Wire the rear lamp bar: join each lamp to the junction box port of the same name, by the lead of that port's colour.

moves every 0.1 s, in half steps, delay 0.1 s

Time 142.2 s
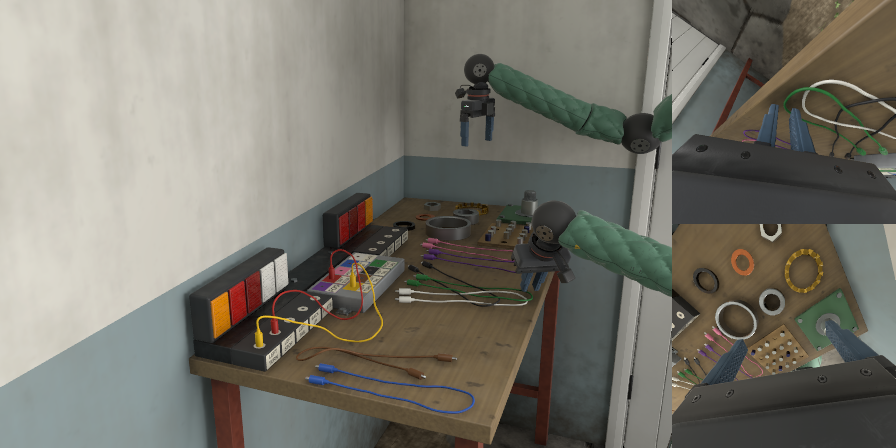C517 R602590739500600500573500568110e717581715 L605648592496587550400500491017e707623491

L502502500e492504507
Le492504507
L500498500500498502496
L502498500
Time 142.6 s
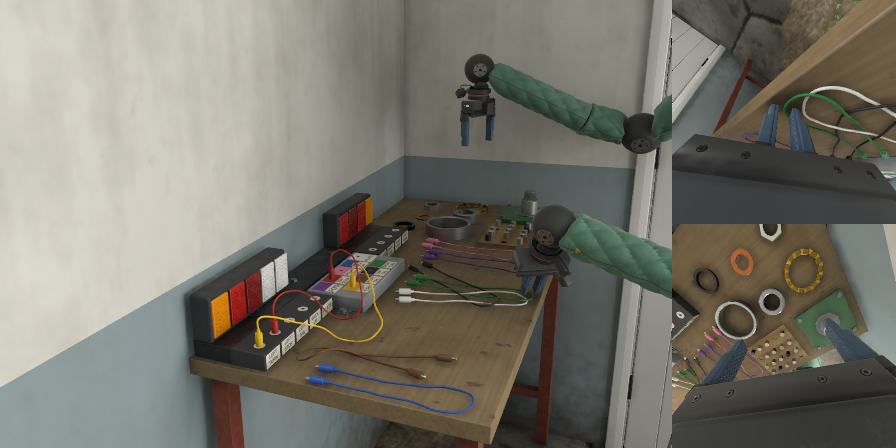C517 R602590739500600500573500568110e717581715 L605649592496587550400500491017e708623491

L504496500500500500500
hold
L502496500500500500496
hold
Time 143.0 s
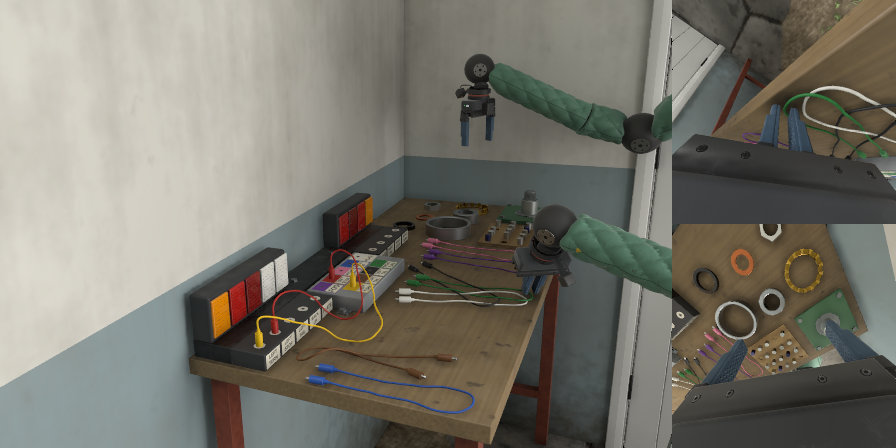C517 R602590739500600500573500568110e717581715 L605649592495587550400500490008e708623491

L502498500500500500497
hold
L502496500500500500497
L502496500
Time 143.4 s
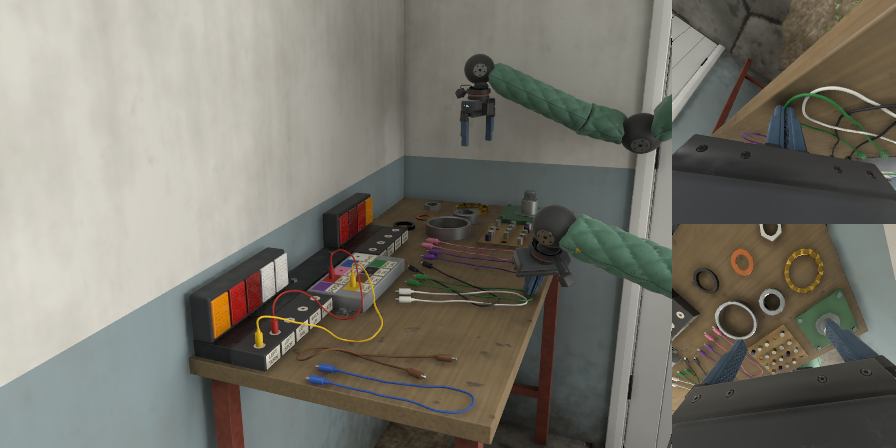C517 R602590739500600500573500568110e717581715 L605649592495587550400500490002e708623491

hold
hold
L500474500
L498448500
L496420502e458504501
